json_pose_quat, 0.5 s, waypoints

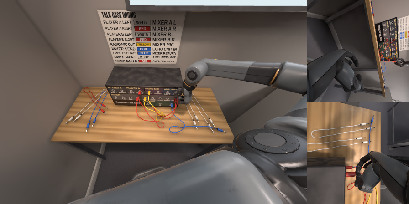R 470 -270 962, 53 43 -73, -62 -39 -68, 0, tips 15 37 107, 24 51 109, 6 45 63, -14 43 56. L 84 146 736, 21 -96 19, -87 -9 49, 12, tips 17 -26 108, 26 -66 109, 6 -44 75, -13 -40 66. Base. Head -16 52. Camera 120 -21 1439, 59 -17 -79, -28 -96 0
{"right": {"position": [0.470, -0.270, 0.962], "rotation": [0.337, -0.821, 0.437, -0.145], "gripper": 0.000, "thumb": [0.015, 0.037, 0.107], "index": [0.024, 0.051, 0.109], "middle": [0.006, 0.045, 0.063], "ring": [-0.014, 0.043, 0.056]}, "left": {"position": [0.084, 0.146, 0.736], "rotation": [0.623, 0.580, -0.258, 0.457], "gripper": 0.012, "thumb": [0.017, -0.026, 0.108], "index": [0.026, -0.066, 0.109], "middle": [0.006, -0.044, 0.075], "ring": [-0.013, -0.040, 0.066]}, "base": [0.000, 0.000, 0.000], "head": [-0.286, 0.909]}

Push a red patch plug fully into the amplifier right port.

{"right": {"position": [0.465, -0.273, 0.966], "rotation": [0.337, -0.822, 0.436, -0.142], "gripper": 0.013, "thumb": [0.018, 0.025, 0.108], "index": [0.026, 0.067, 0.109], "middle": [0.006, 0.044, 0.075], "ring": [-0.013, 0.041, 0.066]}, "left": {"position": [0.085, 0.146, 0.736], "rotation": [0.623, 0.580, -0.258, 0.456], "ring": [-0.013, -0.040, 0.067]}, "base": [0.000, 0.000, 0.001]}
